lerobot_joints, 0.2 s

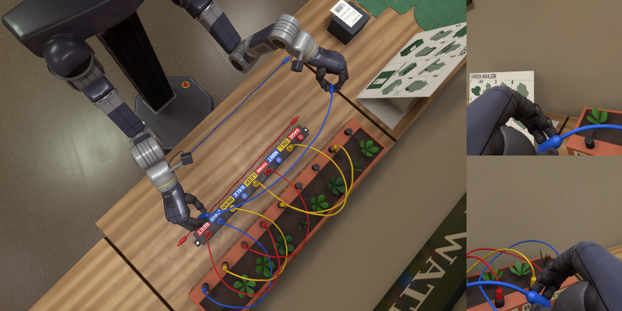R joints 5 55 0 97 -9 -88 44, 644 -255 1116, 58 24 -78, 66 -69 29, 9, tips 15 33 124, 23 57 125, 6 57 125, -10 43 56, -22 42 51. L joints 7 62 -3 90 -14 -92 37, 650 296 1131, 50 -6 -86, -66 -67 -34, 9, tips 15 -33 124, 23 -57 126, 6 -57 125, -10 -42 56, -22 -42 51. Torso joints 534. Base. Camera 690 -199 1932, -13 16 -98, 71 70 2
{"right_j1.pos": 4.5, "right_j2.pos": 54.6, "right_j3.pos": -0.4, "right_j4.pos": 96.8, "right_j5.pos": -9.1, "right_j6.pos": -88.2, "right_j7.pos": 44.1, "right_grip.pos": 9, "right_thumb_x.pos": 14.5, "right_thumb_y.pos": 32.9, "right_thumb_z.pos": 124.1, "right_index_x.pos": 23.3, "right_index_y.pos": 56.7, "right_index_z.pos": 125.5, "right_middle_x.pos": 5.9, "right_middle_y.pos": 57.4, "right_middle_z.pos": 125.0, "right_ring_x.pos": -10.1, "right_ring_y.pos": 43.3, "right_ring_z.pos": 55.7, "right_little_x.pos": -21.9, "right_little_y.pos": 42.1, "right_little_z.pos": 50.9, "left_j1.pos": 7.5, "left_j2.pos": 61.8, "left_j3.pos": -3.5, "left_j4.pos": 89.6, "left_j5.pos": -14.5, "left_j6.pos": -92.1, "left_j7.pos": 36.6, "left_grip.pos": 9, "left_thumb_x.pos": 14.6, "left_thumb_y.pos": -33.1, "left_thumb_z.pos": 123.9, "left_index_x.pos": 23.3, "left_index_y.pos": -56.8, "left_index_z.pos": 125.7, "left_middle_x.pos": 6.0, "left_middle_y.pos": -57.4, "left_middle_z.pos": 124.7, "left_ring_x.pos": -10.4, "left_ring_y.pos": -41.8, "left_ring_z.pos": 56.0, "left_little_x.pos": -21.8, "left_little_y.pos": -41.6, "left_little_z.pos": 50.9, "t1.pos": 533.6, "forward.pos": 0.0, "left.pos": 0.0, "turn_left.pos": 0.0}

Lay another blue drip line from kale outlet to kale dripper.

{"right_j1.pos": 0.6, "right_j2.pos": 57.8, "right_j3.pos": 0.9, "right_j4.pos": 89.1, "right_j5.pos": -16.3, "right_j6.pos": -79.0, "right_j7.pos": 58.0, "right_grip.pos": 0, "right_thumb_x.pos": 16.8, "right_thumb_y.pos": 52.3, "right_thumb_z.pos": 117.6, "right_index_x.pos": 22.3, "right_index_y.pos": 47.0, "right_index_z.pos": 122.1, "right_middle_x.pos": 5.3, "right_middle_y.pos": 49.1, "right_middle_z.pos": 121.2, "right_ring_x.pos": -10.2, "right_ring_y.pos": 43.6, "right_ring_z.pos": 55.5, "right_little_x.pos": -21.3, "right_little_y.pos": 41.7, "right_little_z.pos": 51.7, "left_j1.pos": 1.4, "left_j2.pos": 63.2, "left_j3.pos": -4.1, "left_j4.pos": 82.7, "left_j5.pos": -22.8, "left_j6.pos": -83.1, "left_j7.pos": 53.3, "left_grip.pos": 0, "left_thumb_x.pos": 17.2, "left_thumb_y.pos": -51.8, "left_thumb_z.pos": 117.5, "left_index_x.pos": 21.6, "left_index_y.pos": -45.9, "left_index_z.pos": 121.5, "left_middle_x.pos": 5.6, "left_middle_y.pos": -50.4, "left_middle_z.pos": 121.4, "left_ring_x.pos": -10.6, "left_ring_y.pos": -42.1, "left_ring_z.pos": 55.9, "left_little_x.pos": -21.4, "left_little_y.pos": -41.6, "left_little_z.pos": 50.7, "t1.pos": 533.5, "forward.pos": -0.2, "left.pos": 0.0, "turn_left.pos": 0.0}
